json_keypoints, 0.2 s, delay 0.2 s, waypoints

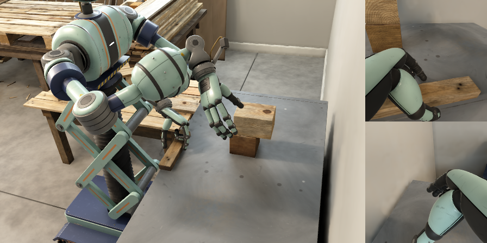R 676 -308 252, 63 7 -77, 6 -100 -4, 96, tips 15 -13 123, 21 106 124, 4 106 125, -13 107 122. L 438 -206 23, 8 -59 -80, -100 -5 -6, 38, tips 15 -10 124, 15 -82 125, 6 -44 74, -10 -40 66. Camera 850 -1058 788, -33 75 -58, 93 35 -8
{"right": {"points": [599.9, -316.9, 345.0, 672.1, -250.5, 254.8, 679.1, -366.2, 249.8], "thumb": [15.3, -12.8, 122.8], "index": [20.6, 106.1, 124.0], "middle": [3.6, 105.8, 125.3], "ring": [-12.9, 106.9, 121.7]}, "left": {"points": [428.2, -135.0, 119.3, 408.5, -207.7, 21.4, 466.6, -204.8, 24.9], "thumb": [15.1, -9.6, 124.3], "index": [15.0, -81.8, 125.1], "middle": [6.1, -43.9, 74.3], "ring": [-9.5, -40.0, 65.7]}}

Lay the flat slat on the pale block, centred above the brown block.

{"right": {"points": [599.3, -317.9, 344.4, 672.1, -251.0, 255.0, 678.9, -366.6, 249.2], "thumb": [15.4, -12.8, 122.8], "index": [20.6, 106.3, 123.9], "middle": [3.6, 106.0, 125.3]}, "left": {"points": [428.7, -134.4, 118.6, 410.5, -207.2, 20.9, 465.8, -204.4, 24.2], "thumb": [15.1, -12.3, 124.4], "index": [15.0, -80.2, 125.1], "middle": [6.1, -43.9, 73.7], "ring": [-9.5, -40.3, 65.6]}}
